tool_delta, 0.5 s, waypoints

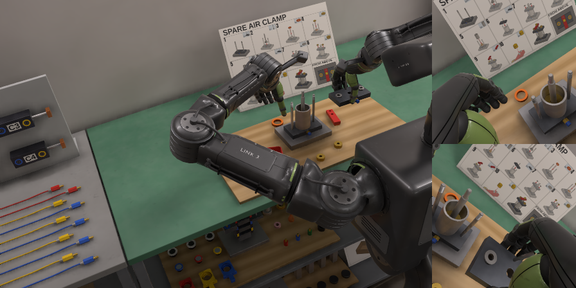R 295 741 1090, 0 100 2, -41 -1 91, 52, tips 15 14 125, 20 80 125, 4 80 126, -12 80 122, -28 76 109. L 95 732 1059, 25 97 4, 24 -3 -97, 64, tips 14 -7 125, 21 -86 125, 4 -87 126, -12 -87 121, -27 -89 109. Base. Camera 910, -8 63 77, 99 12 0

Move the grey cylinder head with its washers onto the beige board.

R468480604501499500485t502543486i500475495m500486497r500494499l500500500 L590463523505471481501t500500500i500500500m500500500r500500500l500500500 B500500500
